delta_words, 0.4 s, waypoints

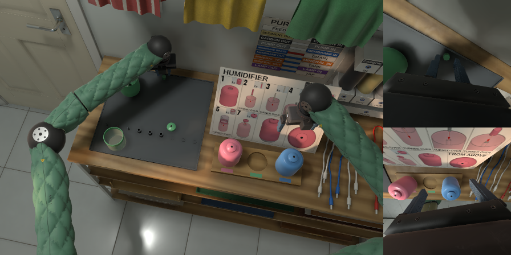R 357 1117 481, 0 100 0, 100 0 7, 104. L -115 1279 799, -1 99 12, 100 0 7, 34. Base. Camera 1330, 0 92 39, 100 0 0

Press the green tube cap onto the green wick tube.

R right 0 L left 1 down 24 B500500500
